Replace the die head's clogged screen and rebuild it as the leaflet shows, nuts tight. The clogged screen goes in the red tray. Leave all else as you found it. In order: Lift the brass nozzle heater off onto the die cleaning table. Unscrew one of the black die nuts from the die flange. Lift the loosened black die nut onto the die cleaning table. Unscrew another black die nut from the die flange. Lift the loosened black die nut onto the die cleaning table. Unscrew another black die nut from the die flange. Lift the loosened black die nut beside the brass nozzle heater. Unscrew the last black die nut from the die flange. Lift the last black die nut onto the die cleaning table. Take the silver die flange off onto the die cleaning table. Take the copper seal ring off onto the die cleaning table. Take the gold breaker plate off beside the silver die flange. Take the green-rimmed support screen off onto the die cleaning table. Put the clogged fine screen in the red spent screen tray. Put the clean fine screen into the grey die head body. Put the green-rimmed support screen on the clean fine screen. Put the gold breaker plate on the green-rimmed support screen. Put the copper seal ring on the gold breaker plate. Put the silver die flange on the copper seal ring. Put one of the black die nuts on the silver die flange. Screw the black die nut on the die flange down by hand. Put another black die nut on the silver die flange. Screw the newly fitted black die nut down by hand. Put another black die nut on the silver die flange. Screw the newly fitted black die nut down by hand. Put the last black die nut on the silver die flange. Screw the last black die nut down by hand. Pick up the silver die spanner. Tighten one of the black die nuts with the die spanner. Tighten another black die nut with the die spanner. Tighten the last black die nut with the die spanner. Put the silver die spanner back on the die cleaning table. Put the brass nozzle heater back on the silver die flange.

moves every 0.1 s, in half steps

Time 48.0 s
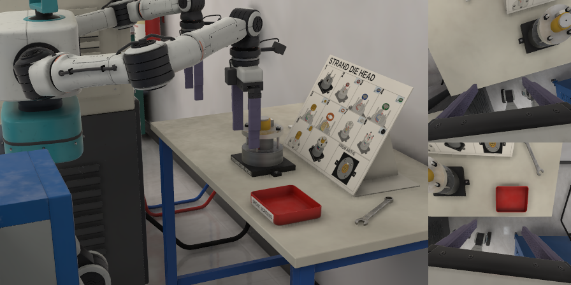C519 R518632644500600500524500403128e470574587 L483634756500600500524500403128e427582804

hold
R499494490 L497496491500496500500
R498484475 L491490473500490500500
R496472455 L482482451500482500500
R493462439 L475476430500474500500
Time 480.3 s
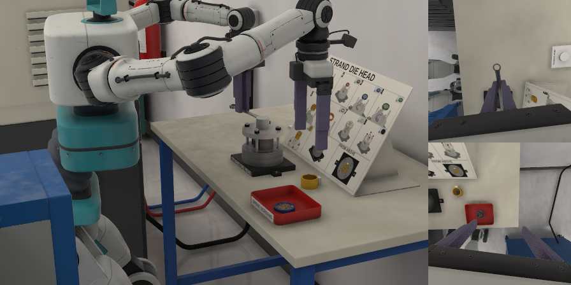C519 R551622613500600500521500402128e497572565 L518647750500600500585500553012e459578797

L504508492
L501502497500500500500
hold
hold
hold
L502502499
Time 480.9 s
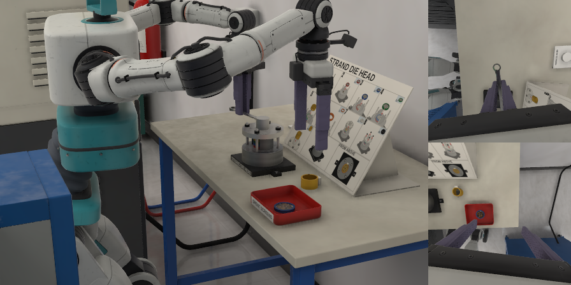C519 R552622613500600500521500402128e497572565 L518648749500600500584500554012e460578797

L503502497
L506502494
L508500493
L506500494
hold
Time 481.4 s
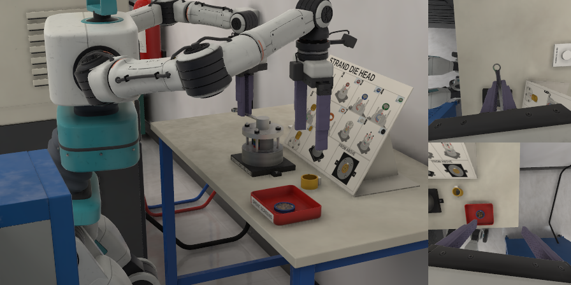C519 R552622613500600500521500402128e497572565 L520649748500600500584500554012e462578796

L500500500
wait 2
L507498496
L513498494500504500500
L519500500500514500500
L524500509500526500500
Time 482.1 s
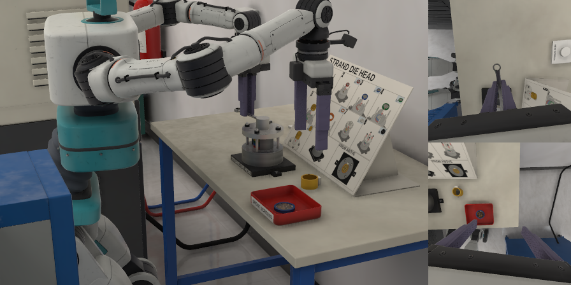C519 R552622613500600500521500402128e497572565 L522648748500600500587500550012e464579794

L532500513501538497500
L541500516501546497500
L546500512501550497500
L546500510501550496500
L542500505501544496500
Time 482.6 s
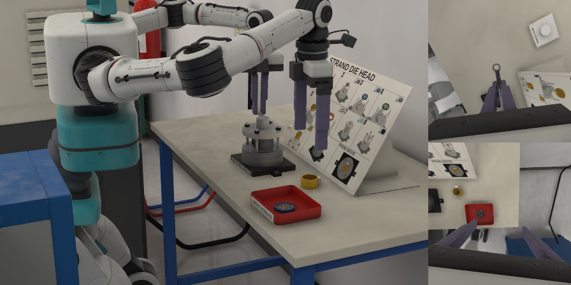C519 R551622613500600500521500402128e497572565 L531648751499600500599501512012e468580790

L535500503501534496500
L523500501501520496500
hold
L508500499501504497500
hold
